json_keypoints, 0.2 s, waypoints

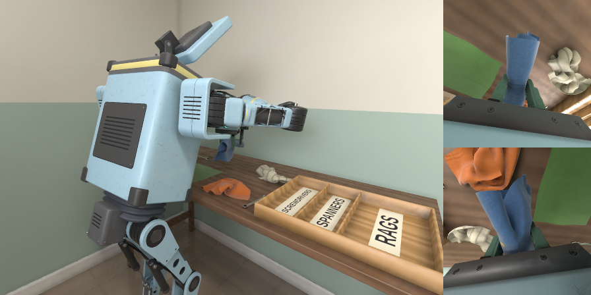R 353 -109 1011, 11 4 -99, -21 98 2, 47. L 490 -80 1010, -13 -3 -99, 21 -98 0, 35. Base. Camera -520 -678 1246, 80 56 -22, 57 -82 2
{"right": {"points": [340.1, -113.9, 1130.2, 360.4, -141.6, 1010.5, 346.2, -76.5, 1011.5]}, "left": {"points": [506.0, -76.1, 1128.6, 496.3, -106.6, 1009.7, 484.5, -52.4, 1009.7]}, "base": [0.0, 0.0, 0.000]}

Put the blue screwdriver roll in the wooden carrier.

{"right": {"points": [340.1, -112.7, 1130.8, 360.1, -139.6, 1011.5, 346.8, -79.0, 1011.7]}, "left": {"points": [506.1, -76.1, 1128.9, 495.3, -103.2, 1009.8, 485.1, -54.0, 1010.1]}, "base": [-0.9, -6.9, -0.008]}
